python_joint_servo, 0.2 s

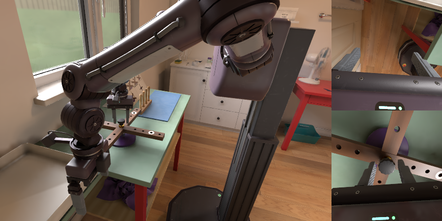R joints 99 -6 -127 70 -57 21 63, 515 40 107, 0 0 -100, 96 28 0, 46. L joints -37 118 9 100 -55 16 117, 424 464 155, 0 0 -100, 0 -100 0, 110. Torso joints 769. Base. Camera 212 782 568, 11 -89 -45, -98 -16 7
right.servo_j([1.732, -0.104, -2.210, 1.217, -0.990, 0.363, 1.093])
right.gripper.move(0.046)
left.servo_j([-0.653, 2.056, 0.150, 1.746, -0.956, 0.281, 2.035])
left.gripper.move(0.110)
torso.move(0.769)
base.move(0.000, 0.000, 0.000)

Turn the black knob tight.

right.servo_j([1.740, -0.106, -2.217, 1.222, -0.983, 0.371, 0.637])
left.servo_j([-0.651, 2.056, 0.150, 1.746, -0.957, 0.282, 2.035])
